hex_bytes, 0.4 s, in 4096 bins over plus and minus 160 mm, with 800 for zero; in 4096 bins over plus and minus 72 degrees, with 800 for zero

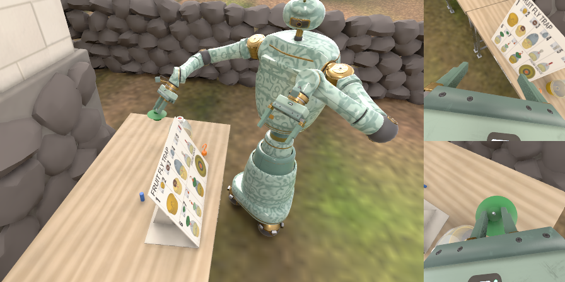R -248 674 1108, -53 76 -39, -59 0 81, 30. L 238 492 693, -52 74 -43, -64 -1 77, 110. Base. Camera 1631, 3 62 79, 100 -5 0

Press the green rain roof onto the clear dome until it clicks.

83D6534D38987FC752C40800800800800800800000800800800
